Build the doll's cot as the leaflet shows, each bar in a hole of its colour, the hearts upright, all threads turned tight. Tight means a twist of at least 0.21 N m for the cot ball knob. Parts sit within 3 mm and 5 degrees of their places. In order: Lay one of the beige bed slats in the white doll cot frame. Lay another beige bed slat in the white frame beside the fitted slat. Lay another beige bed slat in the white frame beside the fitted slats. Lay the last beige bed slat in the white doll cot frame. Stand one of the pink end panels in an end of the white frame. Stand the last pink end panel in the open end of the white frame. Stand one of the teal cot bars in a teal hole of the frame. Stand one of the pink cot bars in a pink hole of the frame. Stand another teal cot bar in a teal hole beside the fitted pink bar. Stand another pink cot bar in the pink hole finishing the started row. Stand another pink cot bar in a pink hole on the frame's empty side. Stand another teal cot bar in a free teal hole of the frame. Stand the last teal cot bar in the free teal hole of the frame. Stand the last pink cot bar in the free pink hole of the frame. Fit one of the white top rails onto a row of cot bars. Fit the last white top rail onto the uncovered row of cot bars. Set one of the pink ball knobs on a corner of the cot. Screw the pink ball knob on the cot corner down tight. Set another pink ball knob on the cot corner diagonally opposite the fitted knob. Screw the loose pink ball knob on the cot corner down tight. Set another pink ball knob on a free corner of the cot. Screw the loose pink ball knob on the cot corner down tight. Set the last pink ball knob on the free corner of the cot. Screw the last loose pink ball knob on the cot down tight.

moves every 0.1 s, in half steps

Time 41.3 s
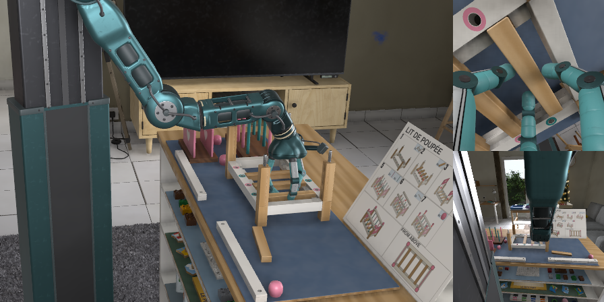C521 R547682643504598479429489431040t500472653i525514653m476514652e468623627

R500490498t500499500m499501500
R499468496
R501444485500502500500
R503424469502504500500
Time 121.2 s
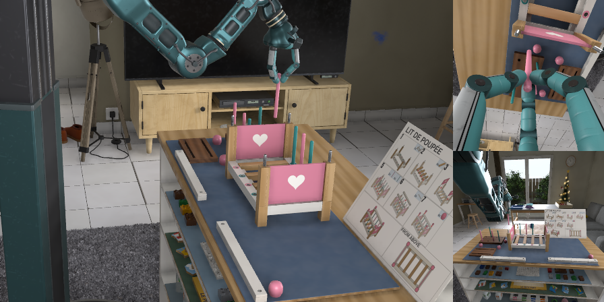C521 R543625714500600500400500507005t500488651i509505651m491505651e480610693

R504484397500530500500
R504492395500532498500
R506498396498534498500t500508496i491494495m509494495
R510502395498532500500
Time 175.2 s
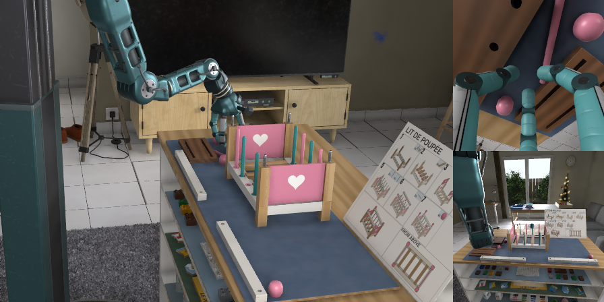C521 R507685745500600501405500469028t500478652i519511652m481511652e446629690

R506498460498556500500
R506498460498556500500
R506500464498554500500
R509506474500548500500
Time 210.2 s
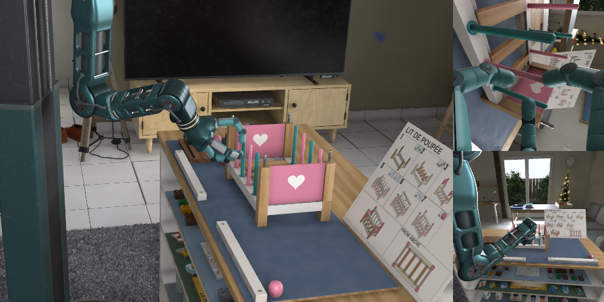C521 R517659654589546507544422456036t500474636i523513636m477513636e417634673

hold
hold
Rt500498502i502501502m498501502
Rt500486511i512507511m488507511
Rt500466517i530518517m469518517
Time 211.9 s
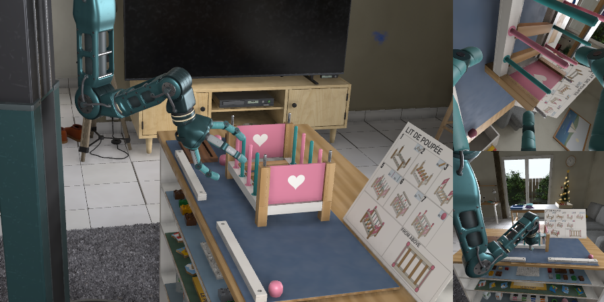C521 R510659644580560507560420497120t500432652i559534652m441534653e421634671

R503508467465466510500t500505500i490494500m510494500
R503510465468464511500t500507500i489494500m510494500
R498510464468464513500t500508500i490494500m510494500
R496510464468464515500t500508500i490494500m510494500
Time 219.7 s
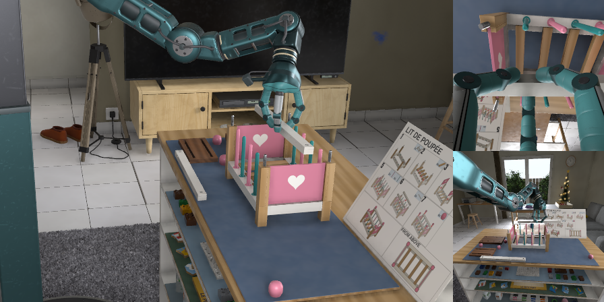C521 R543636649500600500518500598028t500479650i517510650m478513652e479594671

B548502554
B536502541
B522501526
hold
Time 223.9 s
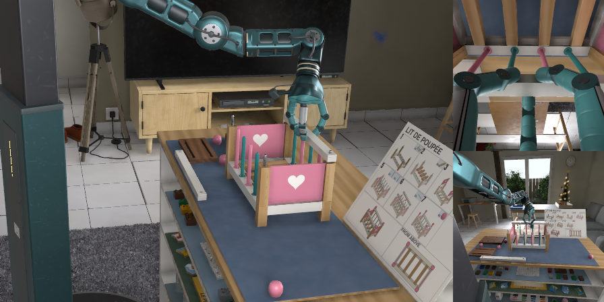C521 R560651671506600502525497597027t500479650i517510650m478513652e495589689

hold
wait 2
Rt500503499m512493495
Rt500499500i498499499m508496497
Rt500492501i507504501m499500499
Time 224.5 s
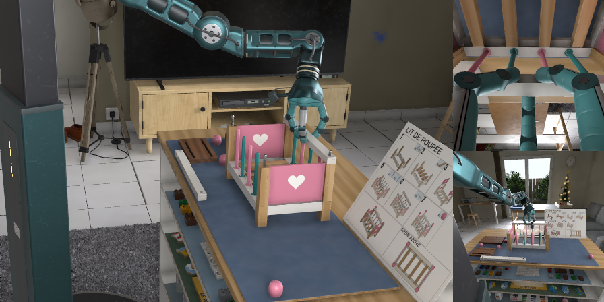C521 R560652671506600502525497597027t500479650i517510650m478513652e495589689

Rt500487502i512507502m494504500
Rt500488502i513507502m493504500
Rm494504500
Rt500498500i504502500m497502500
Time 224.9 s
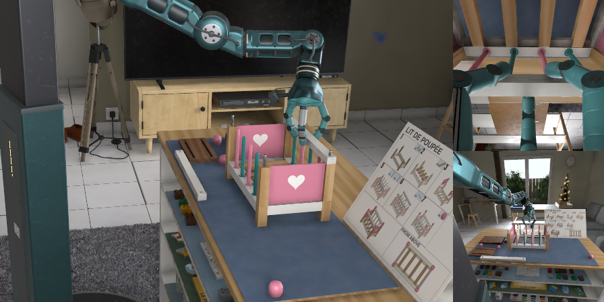C521 R560652671506600502525497597049t500467652i528516652m472516652e495589689

hold
R500500500
R498482500500498500500
R492464500498496500500
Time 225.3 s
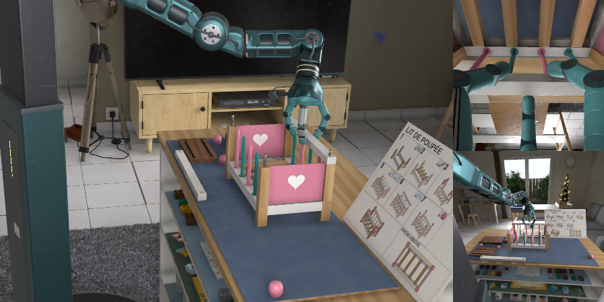C521 R559651671506600502525497597053t500466652i530517652m470517652e495590689

R471462500498486500500
R453470500498478502500
R441478501498474502500
R425490502498468502500
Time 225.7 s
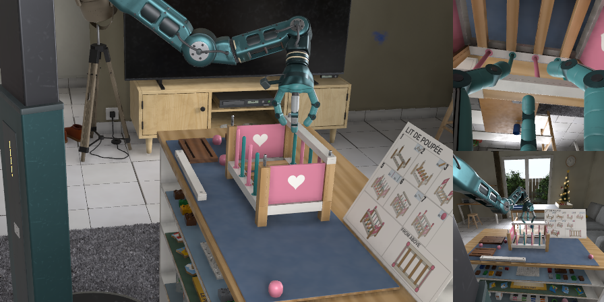C521 R551643671505600501511498599053t500466652i530517652m470517652e486603690

R405504506498460502500
R397512506498456502500
R395512507497456503500
R397512506497456503500
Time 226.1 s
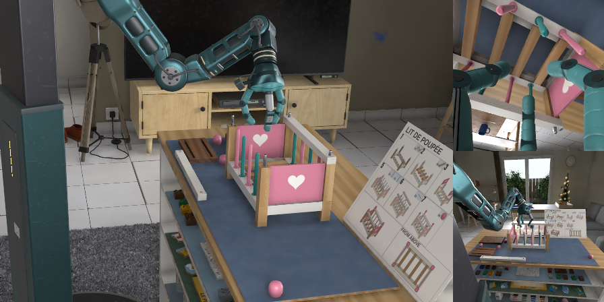C521 R532644672503600501484499599053t500466652i530517652m470517652e467620691

R397514506498456502500
R399516508498456502500
R400520510498458502500
R406530518499462504500
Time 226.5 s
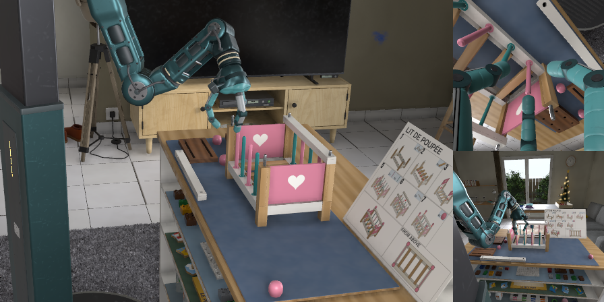C521 R507647674502600500449501586053t500466652i530517652m470517652e444631691

R412544529499466504500
R429560540500474502500
R445572547500482500500
R460578552500488500500
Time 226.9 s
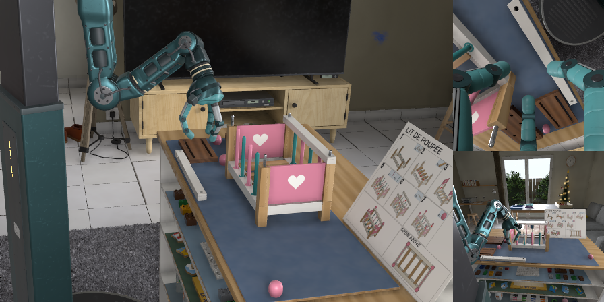C521 R491659682501600499432501574053t500466652i530517652m470517652e421634692

R471584555
R477586556502498502500
R481582553
R486566538500498500500
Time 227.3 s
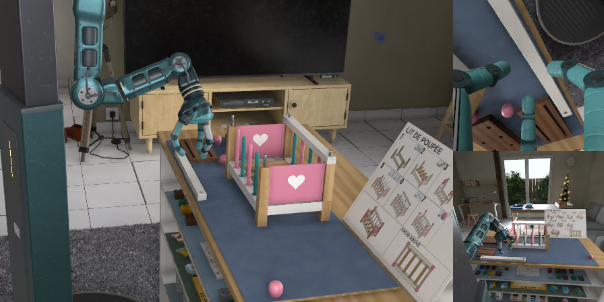C521 R485677694500600500430500572053t500466652i530517652m470517652e410634690

R492548520
R495530507
R498514502
hold
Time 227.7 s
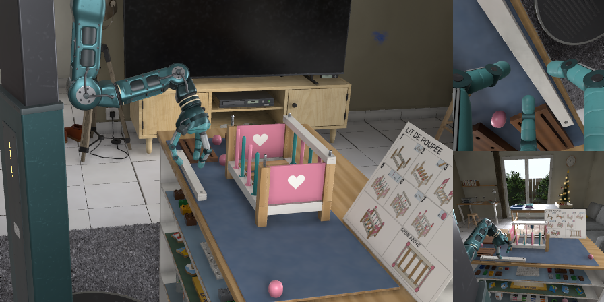C521 R484683696500600499430500571053t500466652i530517652m470517652e409634689

hold
R502520500
R502538500
R500544500
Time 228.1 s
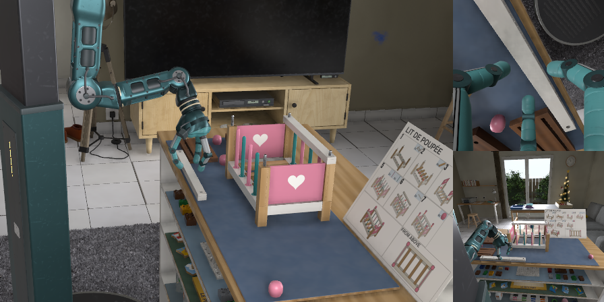C521 R484686697500600500430500571053t500466652i530517652m470517652e409634689

R500536500
R500522500
hold
hold
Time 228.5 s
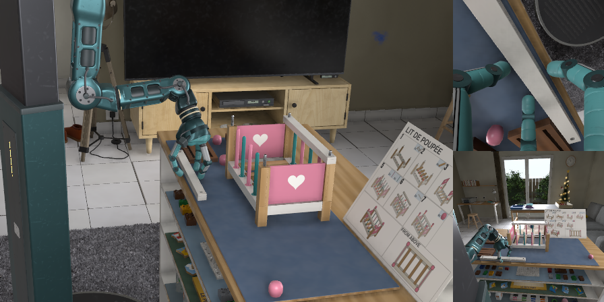C521 R484692697500600500430500571053t500466652i530517652m470517652e409634689

hold
Rt500505500i496498500m504498500
Rt500510500i491495500m509495500
Rt500511500i491495500m510494500
Rt500501500i499499500m501499500
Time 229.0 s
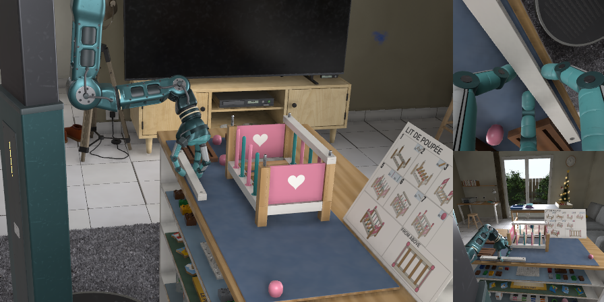C521 R484692696500600500430500571035t500476652i523513652m478513652e409634689

Rt500504499i494497498m506497498
Rt500507497i490494496m509495496
Rt500511497i487493495m512493495
Rt500508497
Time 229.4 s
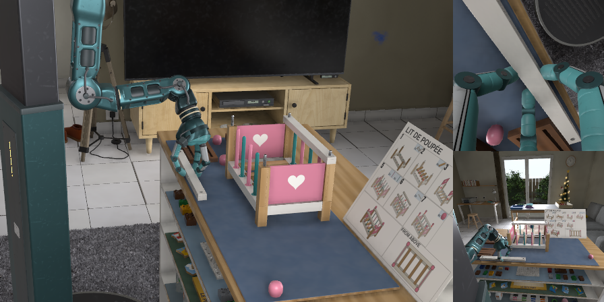C521 R484692696500600500430500571028t500480651i522513652m482510650e409634689

R500494500
R500480500
R500472500
R500472500
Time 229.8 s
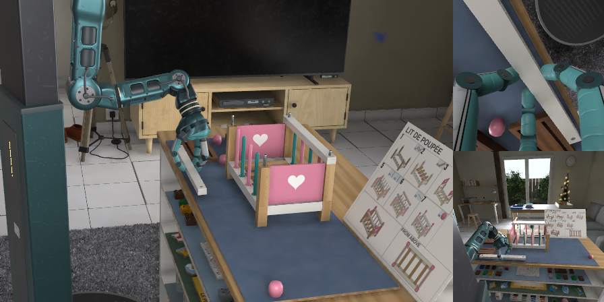C521 R484687696500600500430500571027t500480650i523513652m483510650e409634689

R500478500
R500488502
hold
hold
hold
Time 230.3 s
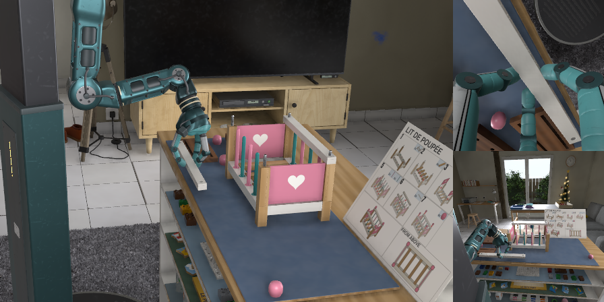C521 R484685697500600500430500571027t500480650i523513652m483510650e409634689

R511476485
R525448472
R537428461
R545420453
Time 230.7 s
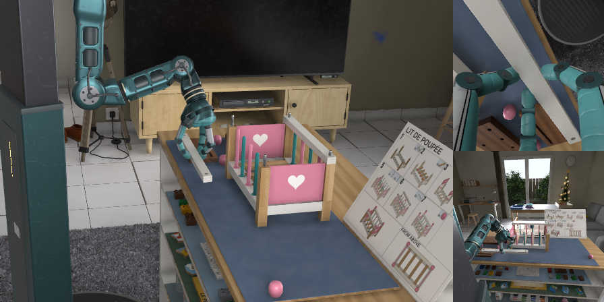C521 R487677693500600500430500571027t500480650i523513652m483510650e414634691

R550422448
R556424445498500502500
R561430444
R565434443498500502500
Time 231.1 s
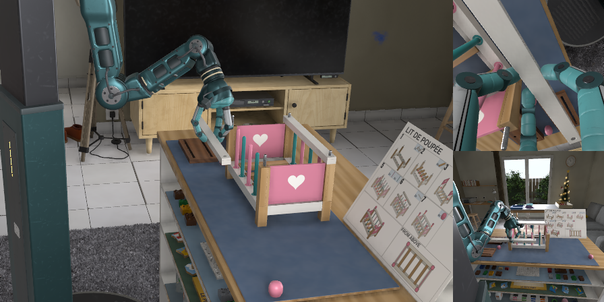C521 R501657680499600500430500571027t500480650i523513652m483510650e431634692

R565438441
R567438440498500502500
R569442442498500502500
R566450447498500502500
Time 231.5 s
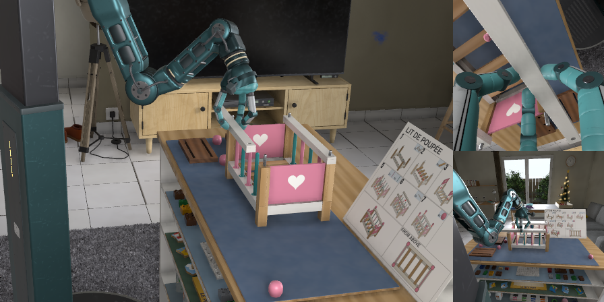C521 R515644667497600499430499571027t500480650i523513652m483510650e453627687

R549480463498500502500
R531510481
R515516493498500500500
R505508497
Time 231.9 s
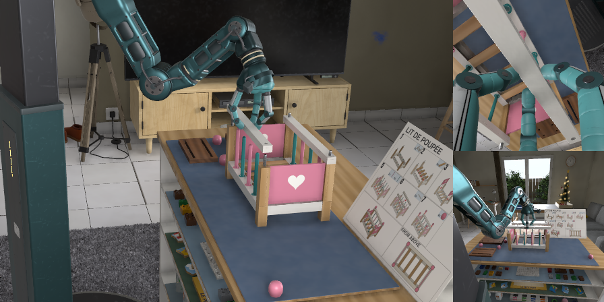C521 R523642661495600498430498571027t500480650i523513652m483510650e460624685

hold
hold
R500510500
R500514500500502502500
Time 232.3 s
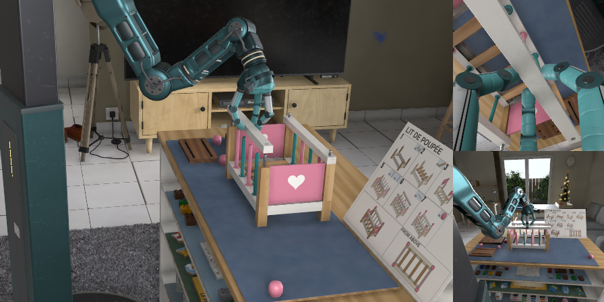C521 R523642661495600498430498571027t500480650i523513652m483510650e460624685

R500512500
R500510500500500500500
R500510500
R500508500
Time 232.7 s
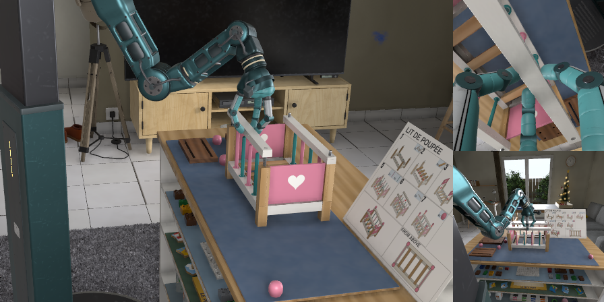C521 R523645661495600498430497571027t500480650i523513652m483510650e459624685

R500506500
hold
R500504500
R500504500
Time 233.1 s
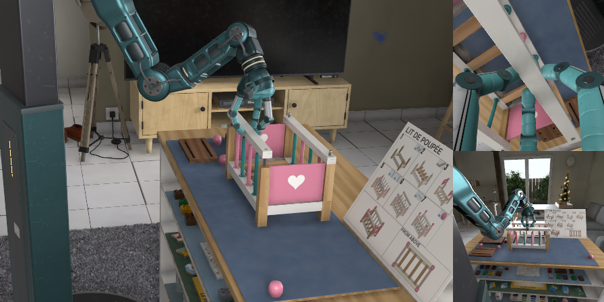C521 R523646661495600498430497571027t500480650i523513652m483510650e459624685

hold
hold
R500512500
R500520500
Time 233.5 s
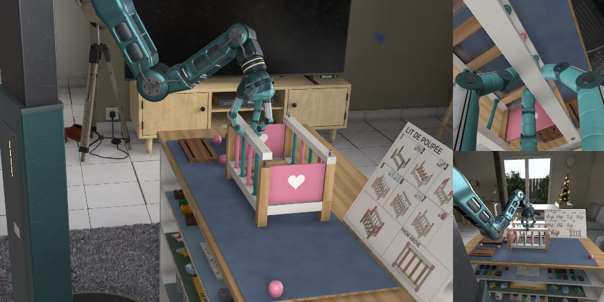C521 R523647661495600498430498571027t500480650i523513652m483510650e459625685

R498524502
R498522502
R500520500
R500518500
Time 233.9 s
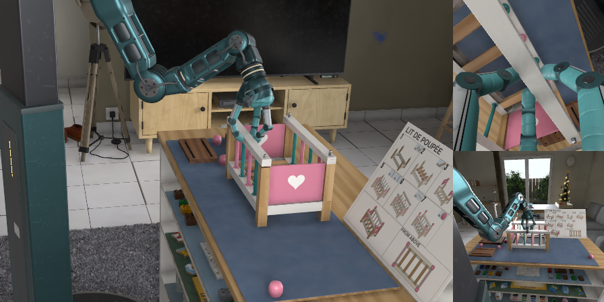C521 R523651661495600498430497571027t500480650i523513652m483510650e457626685

R500512500
R500506500
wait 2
Rt500503499i489494496m505497498
Rt500497500i495497498m499501500
Rt500491502i502501500m492505502
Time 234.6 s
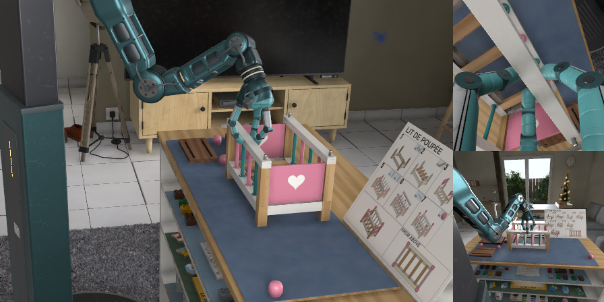C521 R523652661495600498430498571029t500479650i523513652m482510650e456626685

Rt500489502i504502500m490506502
Rt500490502i504503501m490506503
Rt500495500m495503501
Rt500499500i501501500
hold
